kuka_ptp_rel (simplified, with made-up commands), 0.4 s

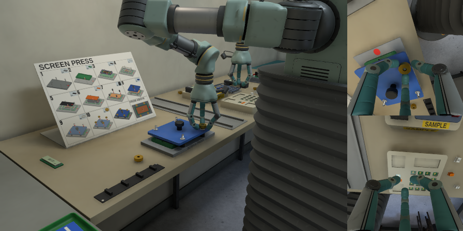R joints 93 37 -102 91 -116 95 -52, 542 -212 920, 0 1 -100, -24 -97 0, 25, tips 0 -20 147, 18 10 147, -18 10 146. L joints 96 40 -121 131 -127 78 -90, 359 181 859, 0 0 -100, -94 -35 1, 31, tips 0 23 146, 21 -12 147, -21 -11 146. Torso joints 375. Base. Camera -328 826 1229, 75 -57 -34, -60 -80 0

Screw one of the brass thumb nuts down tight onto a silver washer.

R: GRIP(25.2)
L: PTP_REL {A1 -7.22, A2 2.23, A3 9.50, A4 0.12, A5 -4.45, A6 9.16, A7 43.55}
L: GRIP(34.9)
L: SET_thumb({thumb_x 0.0, thumb_y 1.9, thumb_z 1.0})
L: SET_middle({middle_x -1.0, middle_y -1.0, middle_z 0.0})
